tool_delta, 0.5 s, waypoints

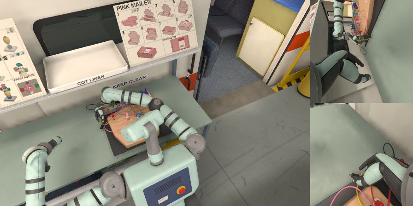R -358 1033 732, 5 79 -61, -78 41 47, 16, tips 12 19 104, 13 59 105, 6 37 62. L -533 917 515, -53 73 43, -64 0 -77, 16, tips 13 -19 105, 13 -59 105, 5 -36 62. Base. Camera 1096, -1 76 65, 100 2 0

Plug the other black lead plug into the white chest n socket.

R485512533499502496501t500500500i500500500m500500500 L500500500t500500500i500500500m500500499 B500500500
